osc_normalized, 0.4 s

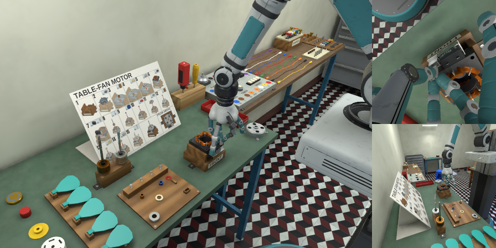R 464 82 117, -4 -2 -100, 100 -2 -4, 3, tips 0 -9 146, 89 -29 145, 6 8 146, -6 8 147, -89 -29 145. Base. Camera 4 819 761, 54 -62 -57, -74 -68 4

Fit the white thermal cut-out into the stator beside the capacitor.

[0.010, 0.000, -0.030, -0.045, 0.141, -0.001, 1.00, 0.000, 0.000, 0.000, 0.000, 0.000, 0.000, -0.007, -0.005, -0.006, -0.007, 0.007, 0.007, 0.000, 0.000, 0.000, 0.000, 0.000, 0.000]
